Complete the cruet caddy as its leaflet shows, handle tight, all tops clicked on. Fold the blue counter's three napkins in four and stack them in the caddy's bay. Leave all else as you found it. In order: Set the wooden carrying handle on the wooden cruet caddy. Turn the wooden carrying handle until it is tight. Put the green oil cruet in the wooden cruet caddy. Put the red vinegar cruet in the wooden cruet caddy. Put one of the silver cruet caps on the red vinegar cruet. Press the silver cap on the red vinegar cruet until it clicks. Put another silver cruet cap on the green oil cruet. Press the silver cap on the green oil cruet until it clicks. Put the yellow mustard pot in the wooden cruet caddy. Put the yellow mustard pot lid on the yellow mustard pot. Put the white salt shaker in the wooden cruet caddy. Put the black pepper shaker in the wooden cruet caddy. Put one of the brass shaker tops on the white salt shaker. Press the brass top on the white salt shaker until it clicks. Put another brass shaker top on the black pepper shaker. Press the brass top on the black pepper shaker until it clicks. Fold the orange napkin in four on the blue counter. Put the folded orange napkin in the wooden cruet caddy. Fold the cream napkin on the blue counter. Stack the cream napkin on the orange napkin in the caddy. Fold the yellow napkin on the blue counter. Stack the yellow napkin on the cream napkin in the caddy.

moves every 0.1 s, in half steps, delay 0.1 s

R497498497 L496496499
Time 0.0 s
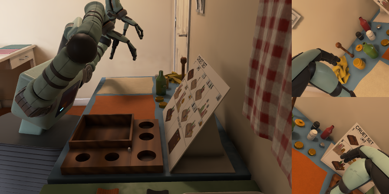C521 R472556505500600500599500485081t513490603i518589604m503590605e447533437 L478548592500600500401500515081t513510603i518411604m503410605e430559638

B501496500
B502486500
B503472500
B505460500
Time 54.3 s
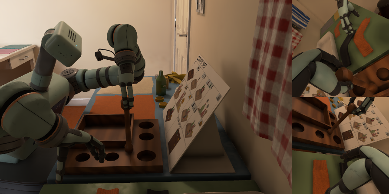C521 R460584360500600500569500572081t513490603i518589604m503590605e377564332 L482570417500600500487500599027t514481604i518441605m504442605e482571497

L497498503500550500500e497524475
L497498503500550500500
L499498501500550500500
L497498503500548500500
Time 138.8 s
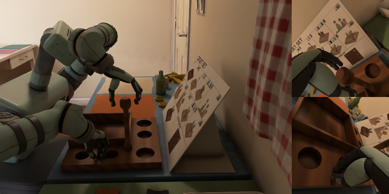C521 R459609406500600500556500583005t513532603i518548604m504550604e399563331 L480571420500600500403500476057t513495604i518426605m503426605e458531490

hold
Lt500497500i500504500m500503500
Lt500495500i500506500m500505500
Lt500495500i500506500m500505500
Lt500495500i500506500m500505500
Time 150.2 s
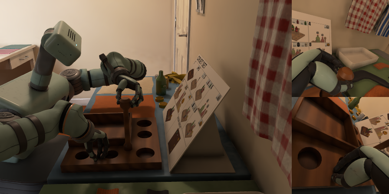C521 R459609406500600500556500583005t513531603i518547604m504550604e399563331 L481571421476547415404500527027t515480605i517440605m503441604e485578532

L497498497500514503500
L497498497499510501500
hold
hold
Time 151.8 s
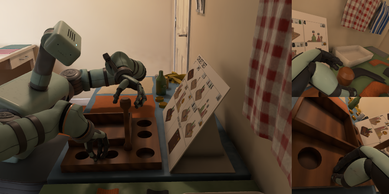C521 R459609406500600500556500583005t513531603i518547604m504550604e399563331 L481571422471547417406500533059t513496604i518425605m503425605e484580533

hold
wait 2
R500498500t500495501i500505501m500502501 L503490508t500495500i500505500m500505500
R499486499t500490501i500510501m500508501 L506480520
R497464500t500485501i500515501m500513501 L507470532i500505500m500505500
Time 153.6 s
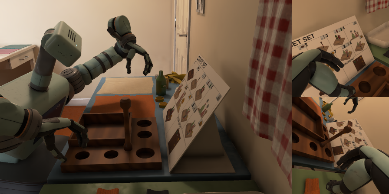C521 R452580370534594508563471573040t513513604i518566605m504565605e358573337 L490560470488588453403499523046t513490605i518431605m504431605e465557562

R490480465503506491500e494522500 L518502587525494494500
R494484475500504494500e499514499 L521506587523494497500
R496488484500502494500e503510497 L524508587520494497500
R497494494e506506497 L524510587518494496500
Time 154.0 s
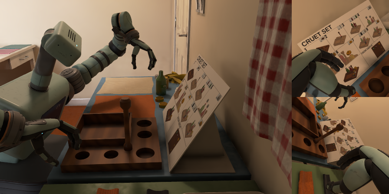C521 R451577363539592508563467570040t513513604i518566605m504565605e356577338 L494562490493595468402499519046t513490605i518431605m504431605e457558571

L524508587517494497500
L522510586516494498500
R499496501 L524510585514494497500
L524512587516494496500
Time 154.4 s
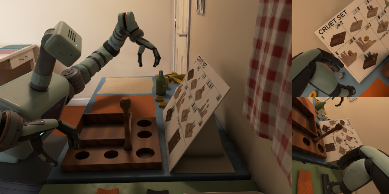C521 R451577363540591508563466570040t513513604i518566605m504565605e356577338 L500565509496598479401499515046t513490605i518431605m504431605e448560579

L522512586517494497500
L524510585516494498500
L524510585516494498500
L524512585514494497500
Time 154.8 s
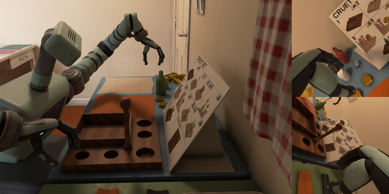C521 R451577363540591508563466570040t513513604i518566605m504565605e356577337 L506568529498600490401499510046t513490605i518431605m504431605e439561583

L522512583514494497500
L521514579513494498500
L519516572510496498500
L518518562
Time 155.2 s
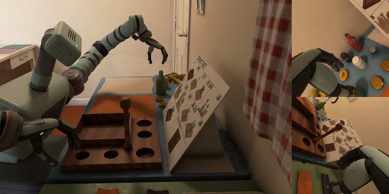C521 R451577363540591508563466570040t513513604i518566605m504565605e356577337 L511571547499600499400499507046t513490605i518431605m504431605e433561586

L515520554
L512520545501498499500
L510516538
L509512528
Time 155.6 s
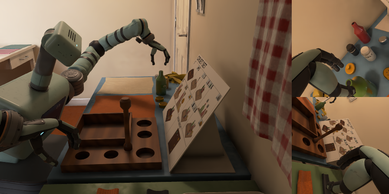C521 R451576363540591508563466570040t513513604i518566605m504565605e356577337 L514576557500600500400500506046t513490605i518431605m504431605e428561587

L504508518
L500502508
hold
hold
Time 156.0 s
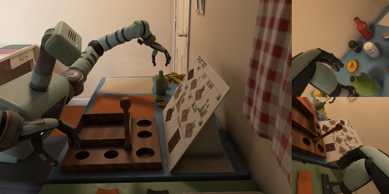C521 R451577363540591508563467570040t513513604i518566605m504565605e356577337 L515577560500600500400500506046t513490605i518431605m504431605e428561587

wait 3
R497496500
R496494499
hold
hold
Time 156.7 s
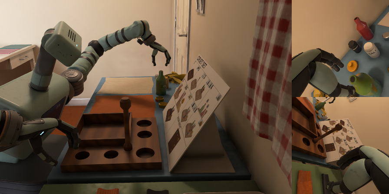C521 R451576363540591508563466570040t513513604i518566605m504565605e356577338 L515577560500600500400500506046t513490605i518431605m504431605e428561587

R499498501 L497498500
hold
L499506499
L499516499
L500524500500502500500
L503530500
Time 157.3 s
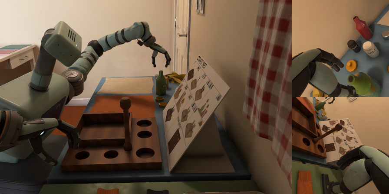C521 R451576363540591508563467570040t513513604i518566605m504565605e356577337 L515580560500600500400500506046t513490605i518431605m504431605e426561587

L500530500
L497526500
L497520500
L499512499
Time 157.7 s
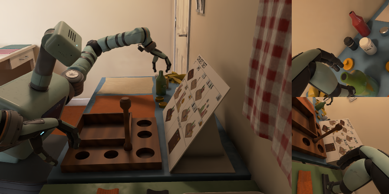C521 R451576363540591508563467570040t513513604i518566605m504565605e356577337 L515587559500600500400500507046t513490605i518431605m504431605e425561588

L500504500
L499500501
hold
hold
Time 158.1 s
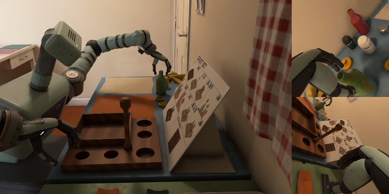C521 R451576363540591508563467570040t513513604i518566605m504565605e356577337 L515589560500600500400500507046t513490605i518431605m504431605e425561588

Lt500497500i500503500m500502500
Lt500495500i500505500m500505500
Li500505500
Lt500496500i500505500m500505500
Lt500496500i500505500m500505500
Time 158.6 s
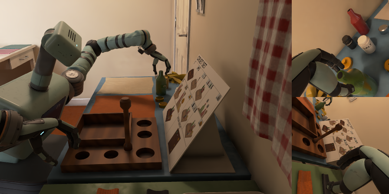C521 R451576363540591508563467570040t513513604i518566605m504565605e356577337 L515589560500600500400500507037t513485605i518436605m504436605e425561588

Lt500496500i500505500
Lt500496500i500505500m500504500
Lt500496500i500505500m500505500
Lt500496500i500505500
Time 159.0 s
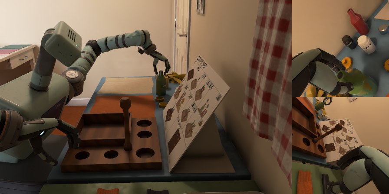C521 R451576363540591508563467570040t513513604i518566605m504565605e356577337 L515589560500600500400500507027t513481605i518443605m504441605e425561588

Lt499496500i500505500m500504500
Lt499495500i500505500m500505500
Lt500495500i500502500
Lt500495500i500500499m500505500
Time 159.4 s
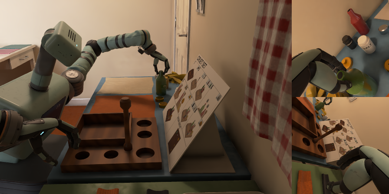C521 R451576363540591508563467570040t513513604i518566605m504565605e356577337 L515589560500600500400500507018t513477605i518446606m504446605e425561588

Lt500497499i500504499m499500500
Lt501491498i499508498m500502499
Lt501488496i499511497m500503498
hold
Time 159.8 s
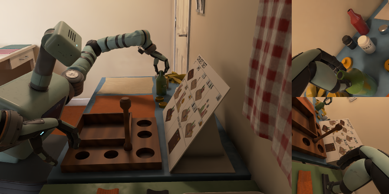C521 R451576363540591508563467570040t513513604i518566605m504565605e356577337 L515589559500600500400500507016t513475605i518447605m503447605e425561588

Lt501488496i500510497m500504498
hold
Lm500504499
Lt501487496i499510497
L497496500
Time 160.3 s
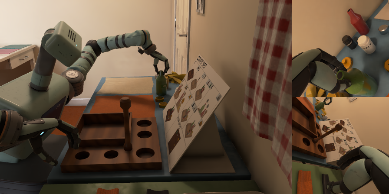C521 R451576363540591508563467570040t513513604i518566605m504565605e356577337 L515589560500600500400500507015t513475604i518447605m503447605e425561588

L497486500i499511497
L497476500t501486496m500505498
L499460499t501485496
L496446493t502484495i499512496
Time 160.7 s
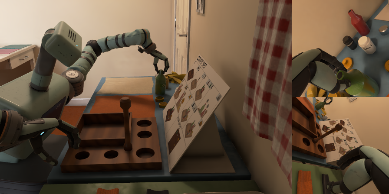C521 R451576363540591508563467570040t513513604i518566605m504565605e356577338 L515586560500600500400500506015t512475604i518448606m503447605e426561587

L491438477500502500500m501505498
L487440459
L482460444500504500500
L478480431
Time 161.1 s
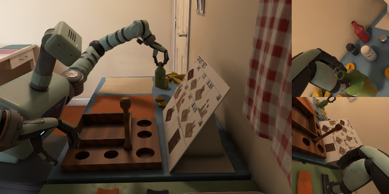C521 R451576363540591508563467570040t513513604i518566605m504565605e356577338 L514574553500600500400500508015t512475604i518448606m504447605e431561586

L477490427500504500500
L477492427500506500500
L478494425500506500500
L478494425499506499500e535498484
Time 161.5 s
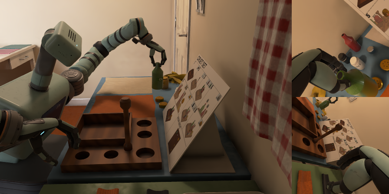C521 R451576363540591508563467570040t513513604i518566605m504565605e356577338 L509573537500600500401500511015t512475604i518448606m504447605e438562584

L477494427499506499500
L475492428500506500500
L477494427
L478494425499504501500
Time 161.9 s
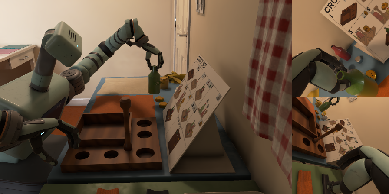C521 R451576363540591508563467570040t513513604i518566605m504565605e356577338 L505573521500600501401500515015t512475604i518448606m504447605e446561580

L478494425499506501500
L479494427500506500500
L479494427500506500500
L479494427499506499500
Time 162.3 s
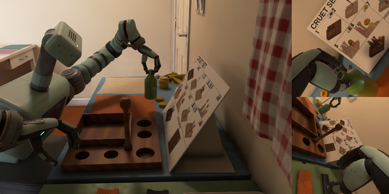C521 R451576363540591508563467570040t513513604i518566605m504565605e356577338 L500573504500600501402500519015t512475604i518448606m504447605e457559571

L482496427497508500500
L482496427499508501500
L484496425500506500500
L485496427499508499500
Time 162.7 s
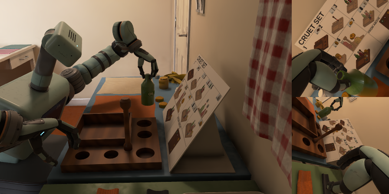C521 R451576363540591508563467570040t513513604i518566605m504565605e356577338 L497573487500600501403500524015t512475604i518448606m504447605e466555560

L485496427499508499500
L488498429500508500500
L488504438499506501500
L489510448497506500500
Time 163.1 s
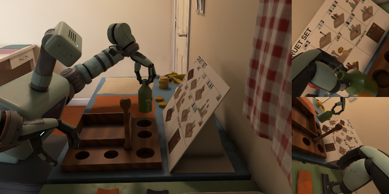C521 R451576363540591508563467570040t513513604i518566605m504565605e356577338 L495573470500600501405499530015t512475604i518448606m504447605e472552547

L491516466
L494522483
L496522496
L497514500t504484495e513524496
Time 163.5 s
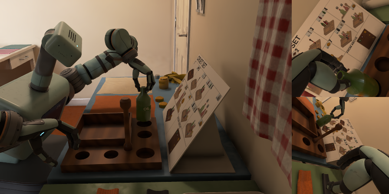C521 R451576363540591508563466570040t513513604i518566605m504565605e356577338 L493579463500600500405500532015t512475604i518448606m504447605e475554543

L497504503e507514499
hold
hold
hold
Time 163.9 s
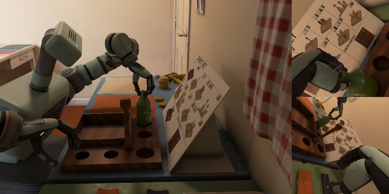C521 R451576363540591508563466570040t513513604i518566605m504565605e356577338 L493580463500600500405500532015t513475605i518448606m504447605e476556543

hold
hold
hold
L499494504
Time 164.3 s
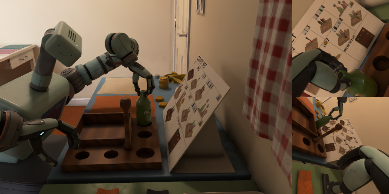C521 R451576363540591508563466570040t513513604i518566605m504565605e356577338 L493580463500600500405500532015t513475605i518448606m504447605e476556543

hold
hold
Lt501484495i499512495
hold
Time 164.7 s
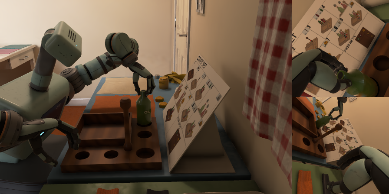C521 R451576363540591508563466570040t513513604i518566605m504565605e356577338 L494580464500600500405500532015t513475605i518448606m504447605e475556544

L497496503
L497498503499500499500
L497500503
L499502501499500499500
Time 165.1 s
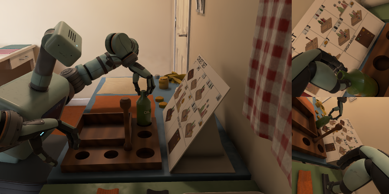C521 R451576363540591508563466570040t513513604i518566605m504565605e356577338 L494581464500600499405501532015t512475604i519448605m504447605e476556544

L499506501
L497510503
L497512503
L497510503
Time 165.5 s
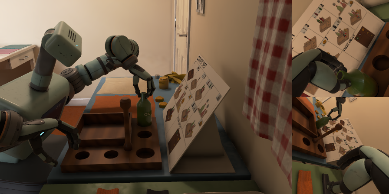C521 R451576363540591508563466570040t513513604i518566605m504565605e356577338 L494584464501600499405501532015t512475604i519448605m504447605e476558545

L497510503
L499510501
L499506501
hold
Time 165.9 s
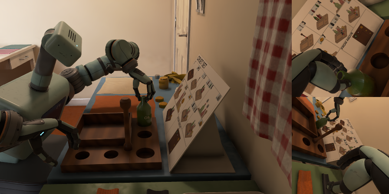C521 R451576363540591508563466570040t513513604i518566605m504565605e356577338 L494587464501600499405501532015t512475604i519448605m504447605e476559545

hold
L497498503t501492498i499506498m500503499
Lt501500500i500501500m500501500
Lt500501500i500499500m500499500
Lt500501500i500498500m500498500
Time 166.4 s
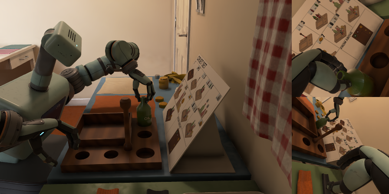C521 R451576363540591508563466570040t513513604i518566605m504565605e356577338 L494587464501600499405501532017t513477605i519447606m504447605e476559545

Lt500502500i500498500m500497500
Lt500503500i500498500m500497500
Lt500508500i500491500m500491500
Lt500511500i499484499m500488500
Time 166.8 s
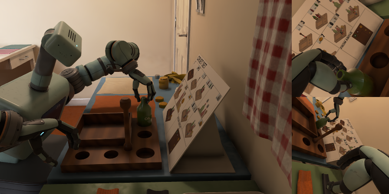C521 R451576363540591508563466570040t513513604i518566605m504565605e356577338 L494587464501600499405501532025t513480605i519443606m504443605e476559545

hold
Li499494500
hold
hold
hold
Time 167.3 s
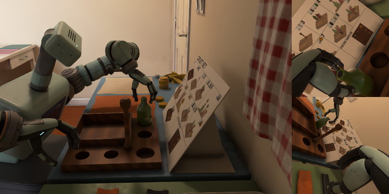C521 R451576363540591508563466570040t513513604i518566605m504565605e356577338 L494587464501600499405501532044t512489605i518432606m504432605e476559545

Li500501500
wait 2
L499486501
L499472501499502499500
L499454507
L502444518501502499500
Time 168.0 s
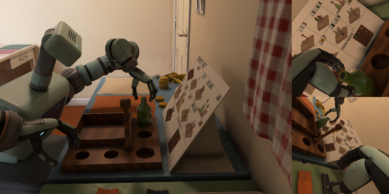C521 R451576363540591508563466570040t513513604i518566605m504565605e356577338 L494583464501600498405502533044t512489605i518432606m504432605e475557545

L509450542504508499500
L516464569507514496500
L521480585510516496500e478528562
L522490589511518494500e475534563
